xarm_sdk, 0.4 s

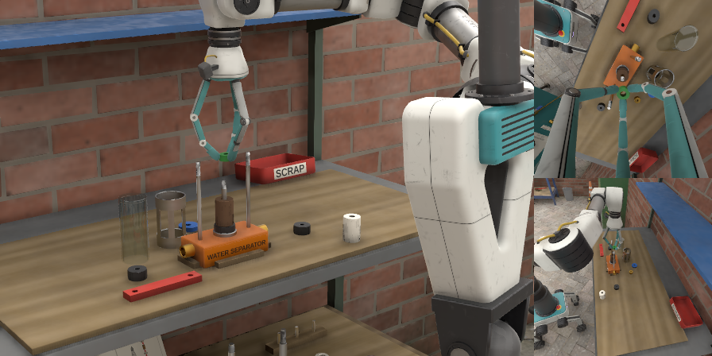R 595 -117 206, 1 0 -100, 98 -22 1, 20, tips 0 -15 198, 15 8 199, -14 8 199. Base. Camera -491 1066 637, 61 -74 -29, -77 -64 -1
arm.set_servo_cartesian([594.8, -117.1, 206.5, 179.7, -0.2, 77.3])
arm.set_gripper_position(95)
arm.move_thumb(0.0, -15.3, 198.0)
arm.move_index(14.5, 7.8, 198.7)
arm.move_middle(-14.4, 8.4, 198.7)
base.move(0.0, 0.0, 0.0)

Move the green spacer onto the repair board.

arm.set_servo_cartesian([622.9, -210.7, 203.5, 179.9, -0.1, 77.3])
arm.set_gripper_position(23)
arm.move_thumb(0.0, -3.3, 194.0)
arm.move_index(-5.5, -1.2, 190.7)
arm.move_middle(4.8, -2.9, 191.0)
base.move(0.0, -0.1, 0.0)
